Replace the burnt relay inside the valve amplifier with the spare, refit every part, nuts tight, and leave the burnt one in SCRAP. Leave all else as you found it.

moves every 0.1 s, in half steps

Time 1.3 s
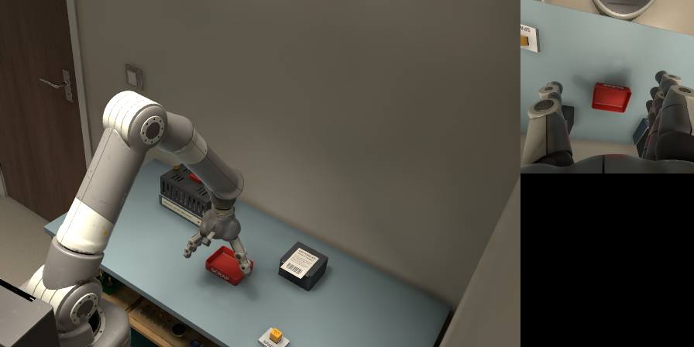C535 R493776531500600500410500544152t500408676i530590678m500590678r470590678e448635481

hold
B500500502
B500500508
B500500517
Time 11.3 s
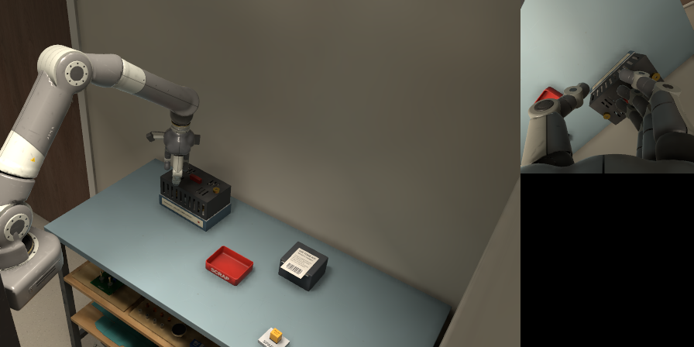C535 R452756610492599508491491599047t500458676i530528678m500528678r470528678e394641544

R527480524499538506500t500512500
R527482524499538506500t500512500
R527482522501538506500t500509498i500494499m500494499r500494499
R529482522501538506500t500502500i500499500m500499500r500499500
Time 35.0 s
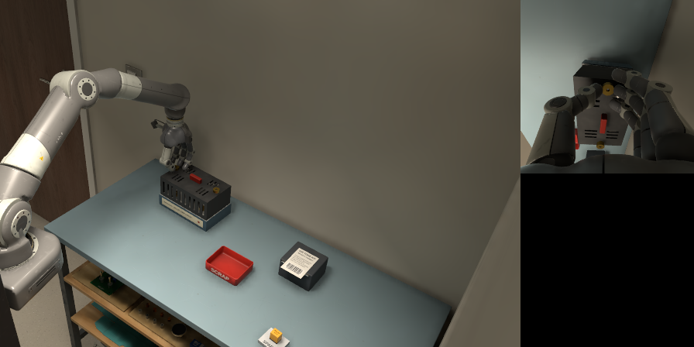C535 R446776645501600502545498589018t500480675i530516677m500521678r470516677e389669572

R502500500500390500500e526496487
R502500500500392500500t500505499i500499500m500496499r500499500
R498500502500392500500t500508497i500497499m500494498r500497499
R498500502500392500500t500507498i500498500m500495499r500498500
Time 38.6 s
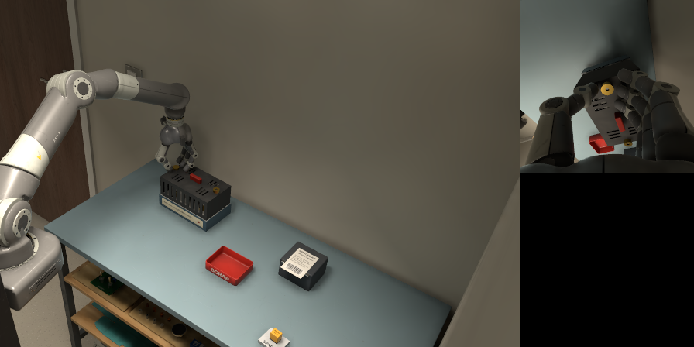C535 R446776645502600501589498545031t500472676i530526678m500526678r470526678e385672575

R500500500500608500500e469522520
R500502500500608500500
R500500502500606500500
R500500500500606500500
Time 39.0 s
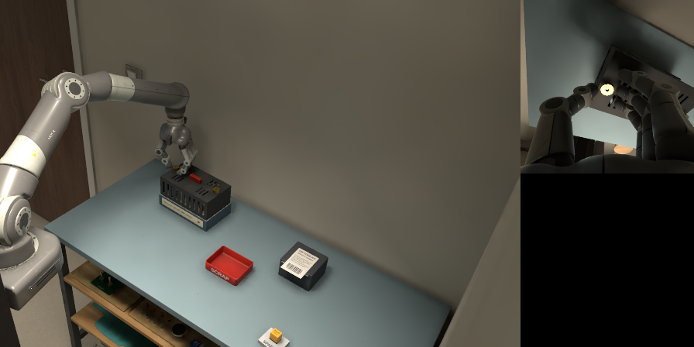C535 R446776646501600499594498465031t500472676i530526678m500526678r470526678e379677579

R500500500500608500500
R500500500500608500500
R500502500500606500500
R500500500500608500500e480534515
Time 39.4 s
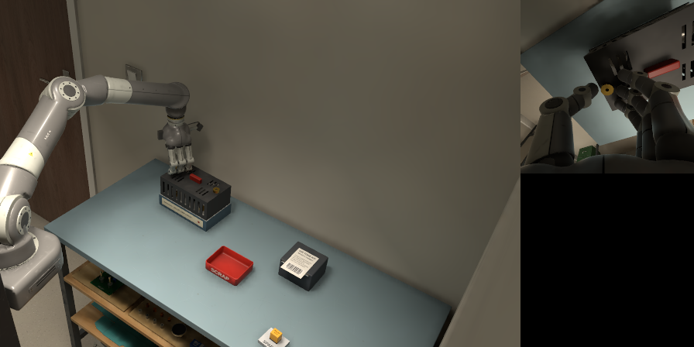C535 R446776645500600499538499407031t500472676i530526678m500526678r470526678e376682582

R500500498500606500500
R500500500500600500500
R502502500498594500500
R502502500498580500500
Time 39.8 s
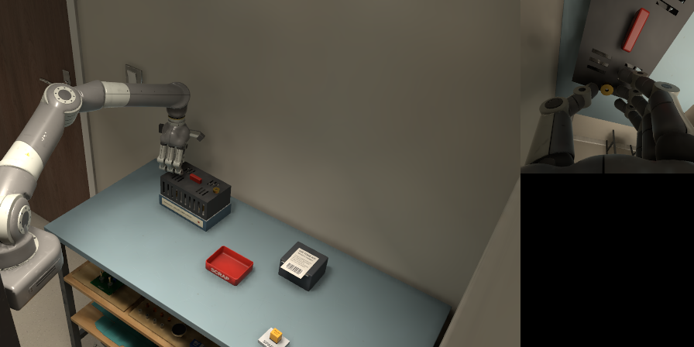C535 R447776645499600498464498407031t500472676i530526678m500526678r470526678e372689584

R500502500500562500500
R500500500502536500500
R500500498500512500500
hold
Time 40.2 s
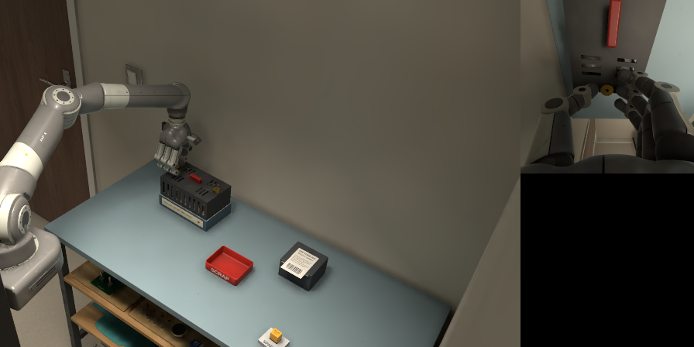C535 R446776645499600498444498417031t500472676i530526678m500526678r470526678e372691585

hold
R500498500500500500500t500505499i500497500m500496500r500497500
Rt500506499i500495500m500495500r500495500
Rt500506500m500495500
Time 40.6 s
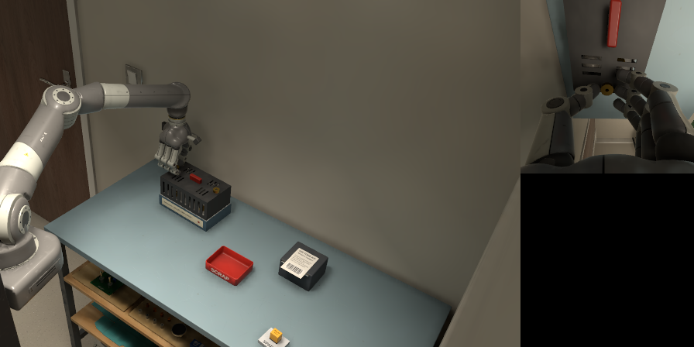C535 R446776646499600498444498417023t500476676i530523678m500522678r470522678e372691585

Rt500505500i500495500m500495500r500495500
Rt500502500i500495500m500495500r500495500
Rt500502499i500499500m500499499r500499500
Rt500506497i500499499m500497498r500499499
Rt500511496i500498499m500495498r500498499
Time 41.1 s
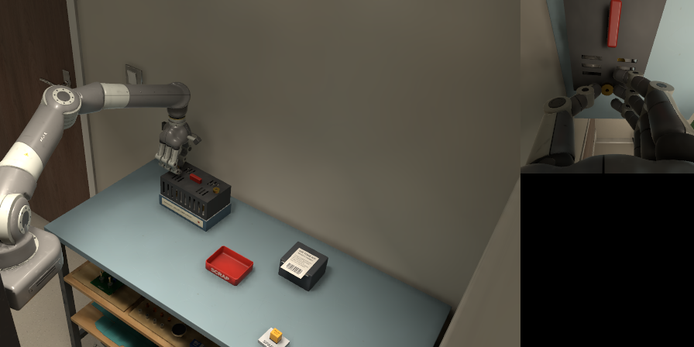C535 R447776646499600498444498417019t500478676i530519678m500521678r470519678e372691585

R500500500500496500500t500511496i500496498m500494498r500497498
R498500498500476500500t500511496m500493498r500497499
R498500498500450500500
R498500498500424500500i500499500
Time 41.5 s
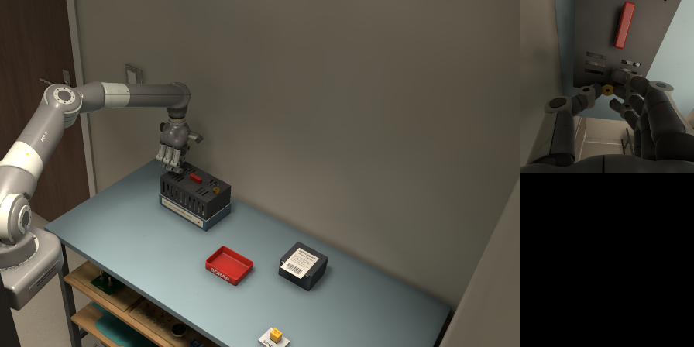C535 R447776646499600498461498408017t500480675i530515676m500521678r470515676e372690584

R498500498500406500500t500510497r500499500
R499500496500396500500m500492498e507476491
R499498496500392500500
R501500496500390500500
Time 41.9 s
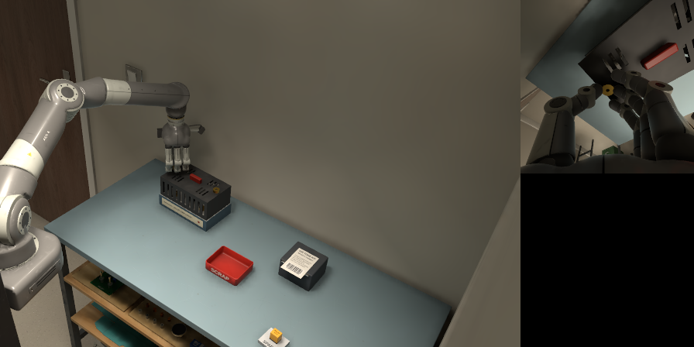C535 R446776646501600498535498406017t500480675i530515676m500521678r470515676e374684582

R501500496500390500500i500499500r500499500
R501500496500392500500m500491497
R503500496500392500500
R503500496500390500500m500490497
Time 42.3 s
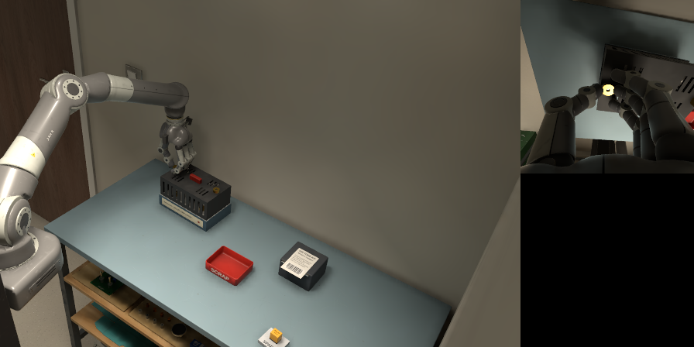C535 R446776646501600500592499462017t500481675i530514676m500521678r470514676e379677579

R503500496500390500500
R504500499500392498500e518480486
R504500499500392498500
R504500499500390500500
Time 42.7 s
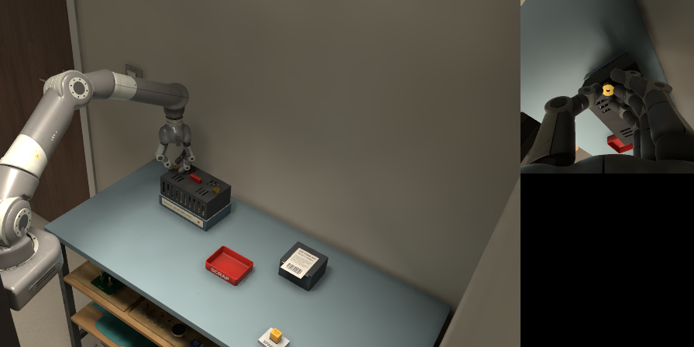C535 R446776645502600501591498542017t500481675i530514676m500521678r470514676e383672576

R504500499500390500500
R504500501500390500500
R502500500500392500500
R502500500500392500500
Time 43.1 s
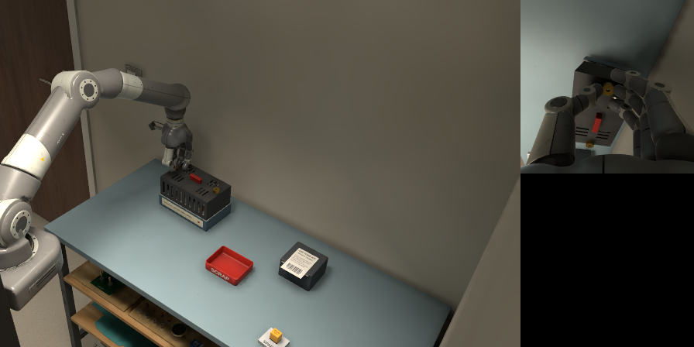C535 R446776645500600502530498595017t500481675i530514676m500521678r470514676e390669572

R502500502500390500500
R500500502500390500500e526498489
R500500502500392500500
R498500502500392500500
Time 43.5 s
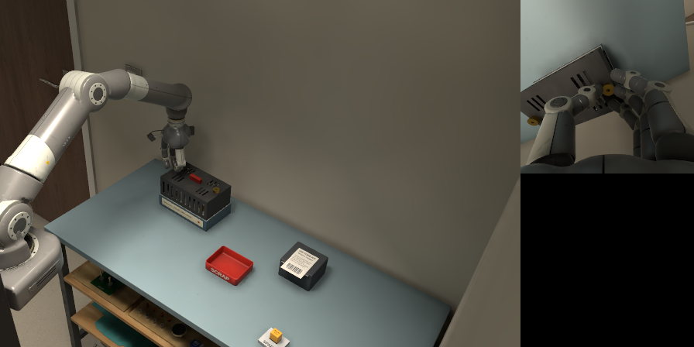C535 R447776645499600501449498586017t500481675i530514676m500521678r470514676e396668569

R498500502500394500500
R498500502500394500500
R498500502500394502500
R498500502500396502500
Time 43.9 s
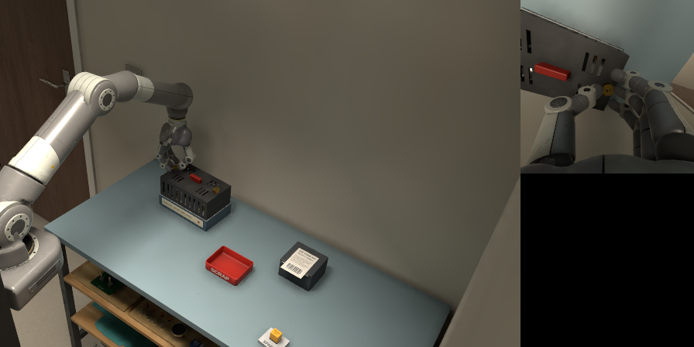C535 R447775645498600500402498522017t500481675i530514676m500521679r470514676e403668566

R498500502500408500500
R496500499500422500500
R496498499500442500500
R498494500500466500500i500499500r500499500
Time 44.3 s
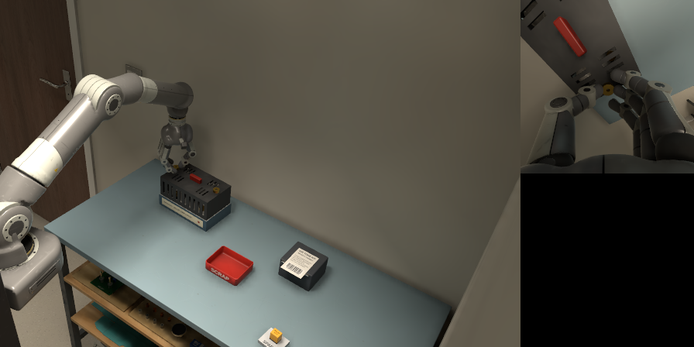C535 R447775646499600499407498463017t500481675i530514676m500521679r470514676e406669564

R498490500500484500500m500489496
R498484498500494500500
R498486498
hold
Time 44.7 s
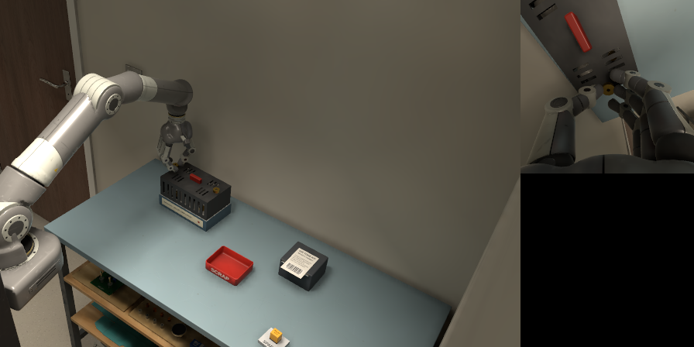C535 R446773645499600499410499455017t500481675i530513676m500521679r470513676e406668563

Rt500509497m500488496
R502500500
Rt500508497m500489497
R500482500500502500500t500506498i500501500m500490497r500501500
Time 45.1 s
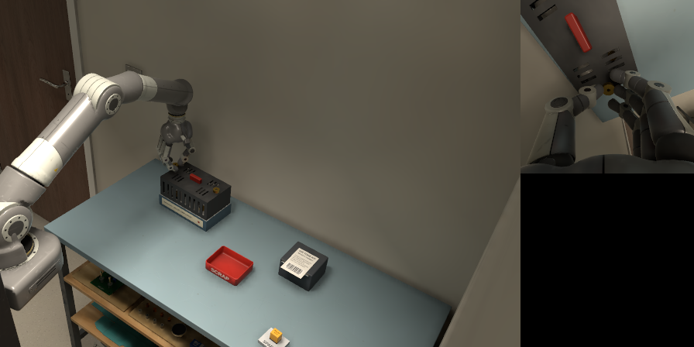C535 R446773645499600499410499456017t500482675i530513676m500522679r470513676e406668563

R498460502500506500500t500505499i500502501m500491497r500502501
R493440505500524500500t500504499
R487434508500550500500t500504499
R480456514498572500500i500501500r500501500
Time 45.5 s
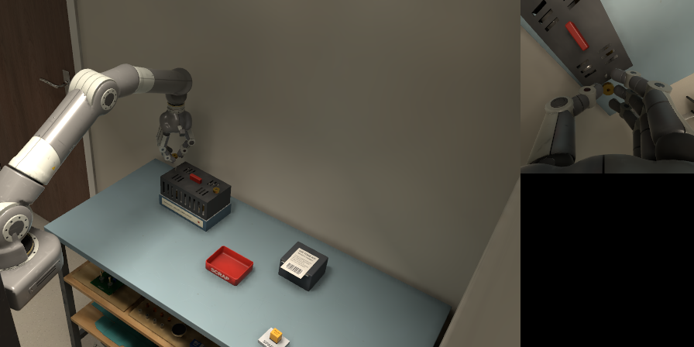C535 R445761646499600500403499475018t500481676i530515677m500522679r470514677e403664562

R478490517498588500500t500504499e465502522
R475516519498594500500i500501500r500501500
R475530519500594498500
R478538517500594498500
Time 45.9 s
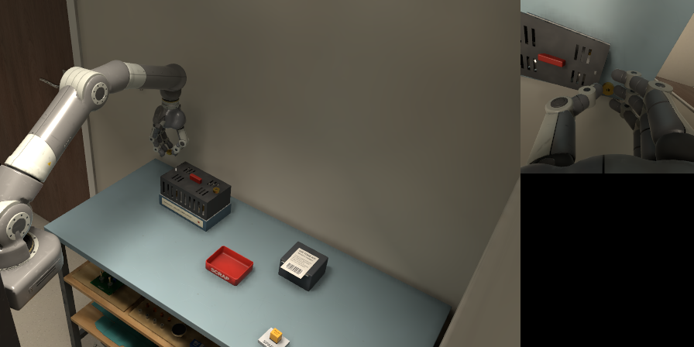C535 R440763651499600500409499542018t500480676i530515677m500521678r470515677e396665567

R478546517500594498500t500504498
R477552519500594498500
R476558517500594500500
R476564517502596500500t500504499
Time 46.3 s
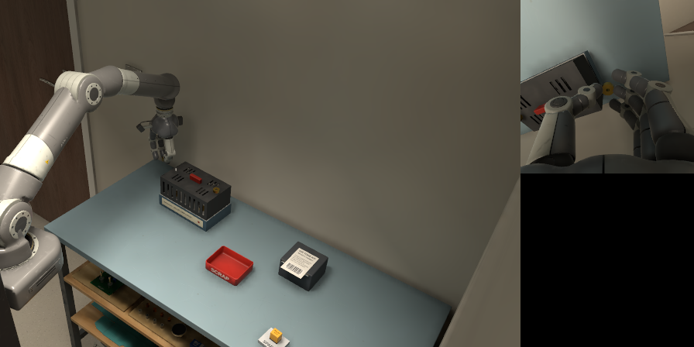C535 R435774654500600500460500592018t500480676i530516677m500521678r470515677e391671573

R475568519502598498500
R475572519502598498500
R475574519502598498500
R475578519502596498500
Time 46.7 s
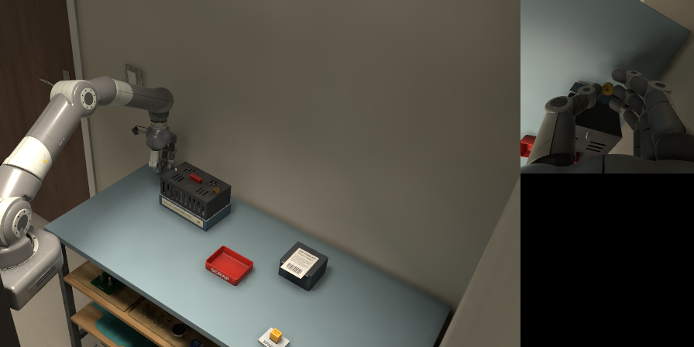C535 R429790659501600500534500594018t500479676i530516677m500520678r470515677e384681580

R475582519502596500500e466562526
R480574514502578500500
R487560510502554498500
R493540505504530499500
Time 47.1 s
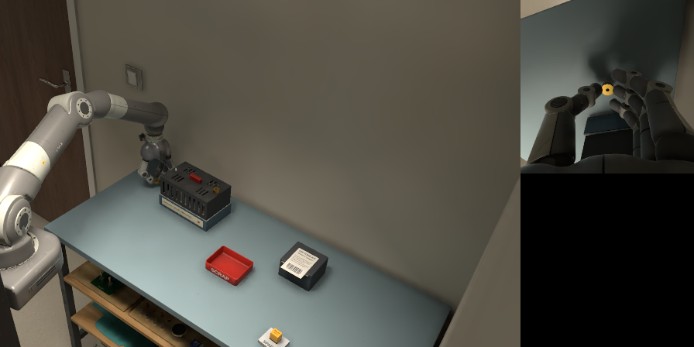C535 R425806662501600500580499560018t500479676i530516677m500520678r470515677e379694585

R498524500
R500510500
hold
R500500500500500500500
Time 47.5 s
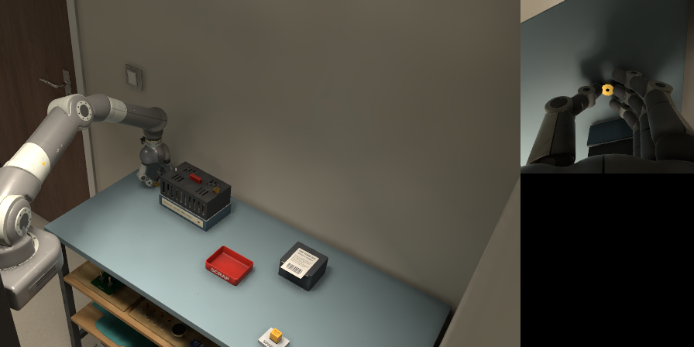C535 R425809662502600501583498556018t500479676i530516677m500520678r470515677e379696585

hold
Rm500494498
Rt500502499m500498499
Rt500499500m500501500
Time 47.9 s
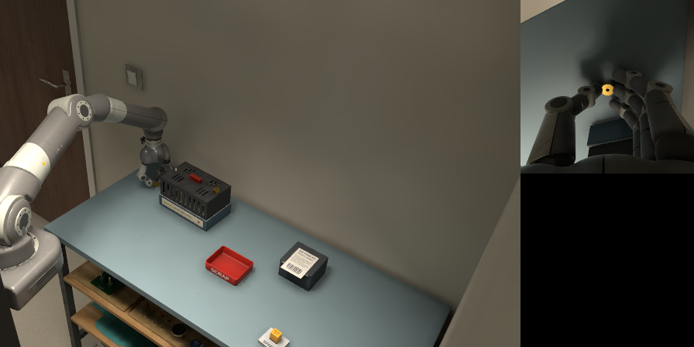C535 R424809662502600501583498556018t500479676i530516677m500521678r470515677e379696585

Rt500498500i500502500m500502500r500502500
Rt500496500i500504500m500503500r500504500
Rt500495500i500505500m500504500r500505500
Rt500493500i500507501m500505500r500507501
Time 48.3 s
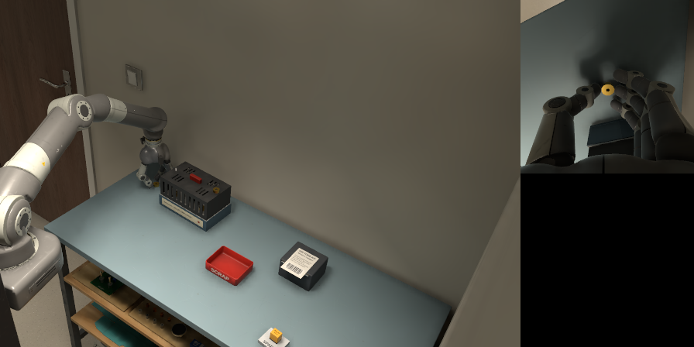C535 R424809662502600501583498556025t500476676i530519677m500524678r470519677e379696585

Ri500506501m500502500r500507501
Ri500505501
Rt500498499
R500498500
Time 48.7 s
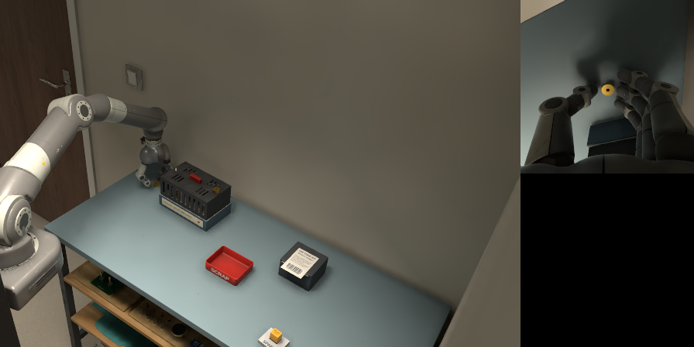C535 R424809662502600501583498556032t500471676i530525678m500526678r470525678e379696585

R500482500t500500499
R500462498t500501500
R500432498
R502408500500502500500
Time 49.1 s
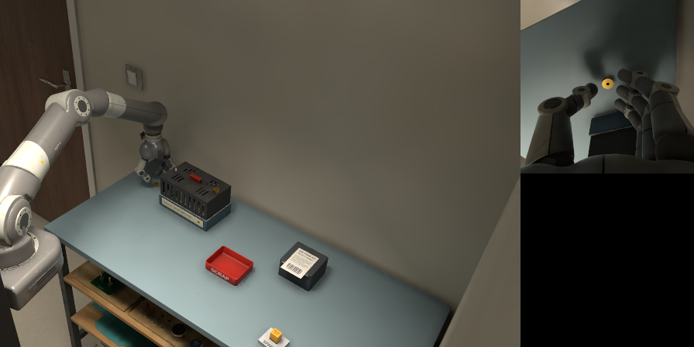C535 R425801662502600501583498556032t500471676i530525678m500526678r470525678e378690584

R509392493500514500500
R520384485498528502500
R538388473498550502500
R554396461500572502500
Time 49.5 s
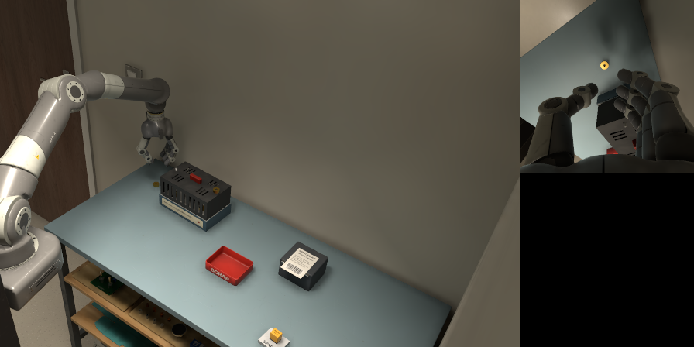C535 R429777659502600501593498536031t500472676i530525678m500526678r470525678e377677579

R565408450500588502500
R574422445498600502500e510478487
R578438444497606504500e513494494
R580450444500606502500
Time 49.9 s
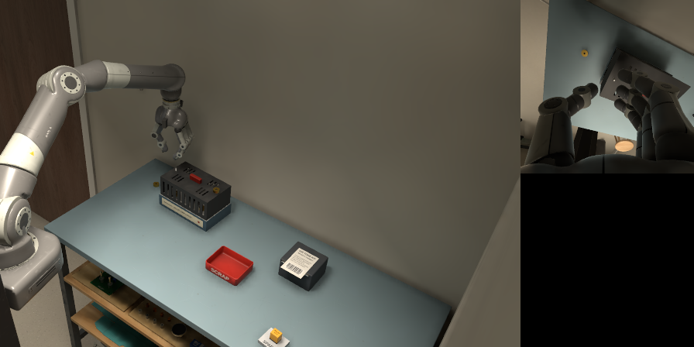C535 R444759647501600501594500465031t500472676i530525678m500526678r470525678e379670576

R580460442498606502500
R579468440498606502500
R578480442498606500500
R578488444498606500500
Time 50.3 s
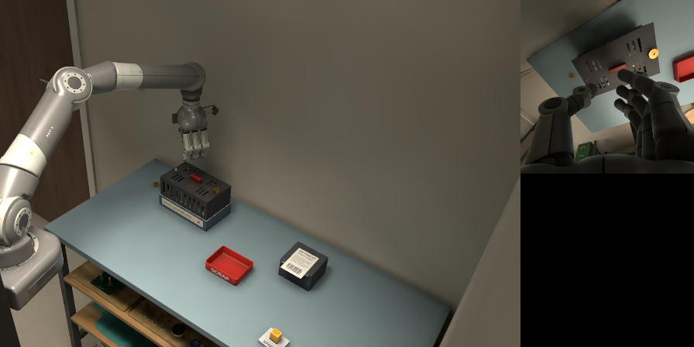C535 R462752634500600500538500408031t500472676i530526678m500526678r470525678e384671575

R578496444498606500500
R578506442498604500500
R574526445498600500500
R567546450498592500500
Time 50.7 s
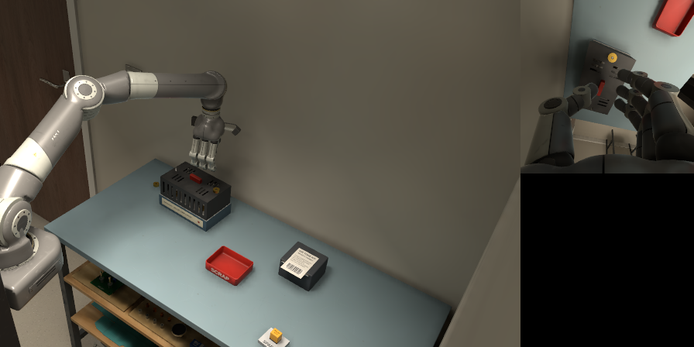C535 R479754622499600499461498408031t500472676i530526678m500526678r470525678e393678575

R547554466498564500500e525548507
R524548483500530498500e509534509
R507528495500510498500e499520508
R500508498e497506504
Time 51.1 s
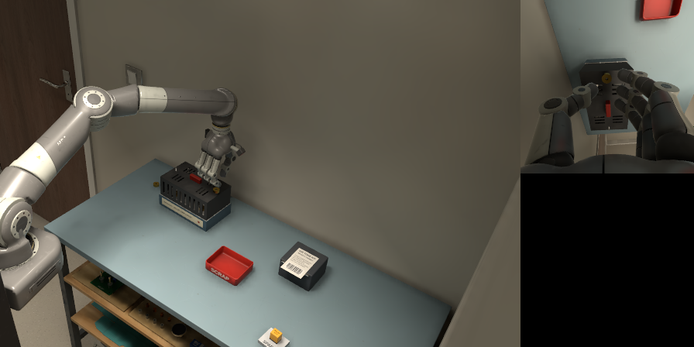C535 R485763617499600499434498425031t500472676i530526678m500526678r470525678e397686577

hold
hold
hold
hold
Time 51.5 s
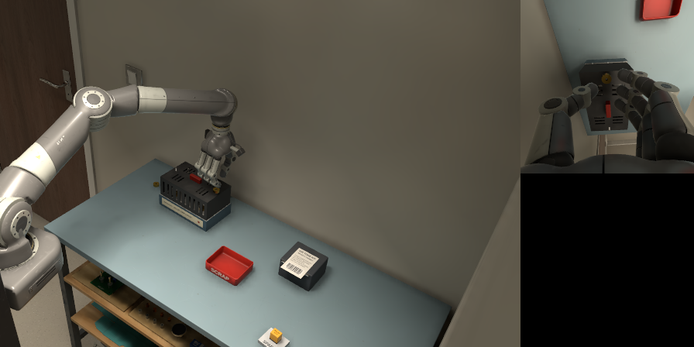C535 R485763617499600499434498425031t500472676i530526678m500526678r470525678e397686577

hold
R500516500
R498534502
R500548502
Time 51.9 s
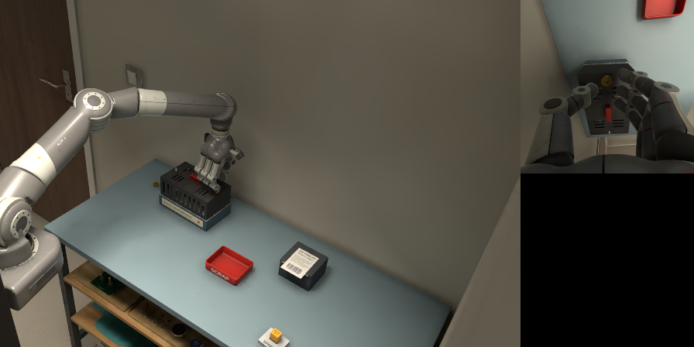C535 R485768618499600499434498425031t500472676i530526678m500526678r470525678e397688578

R500550502
R500540500
R500524500
hold
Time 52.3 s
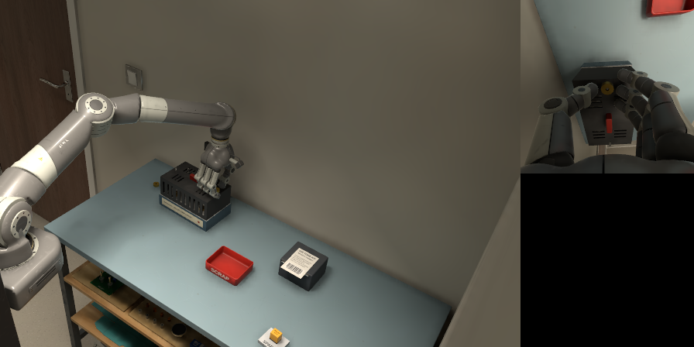C535 R485776617499600498434498425031t500472676i530526678m500526678r470525678e397692579

R500502500
R498500500
hold
hold
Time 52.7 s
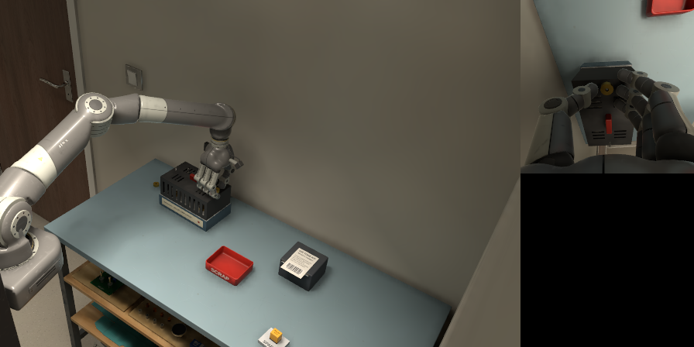C535 R485776617499600499434498425031t500472676i530526678m500526678r470525678e397692579

Rt500504500i500496500m500495500r500496500
Rt500505500i500495500m500494500r500495500
Rt500505500i500495500m500494500
Rt500505500i500496500m500496499r500496500
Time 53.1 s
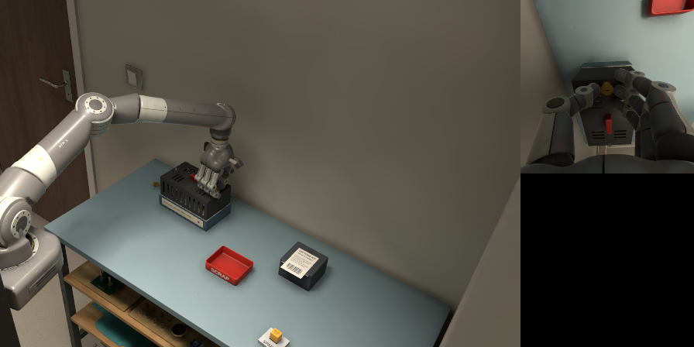C535 R485776617499600499434498425022t500476676i530521678m500521679r470521678e397692579

Rt500503499i500499500r500499500
Rt500508497i500497499m500495498r500497499
Rt500512495i500495498m500492497r500495498
R500500500t500512495i500494498r500494498
R500500500500494500500t500512495i500495498m500491497
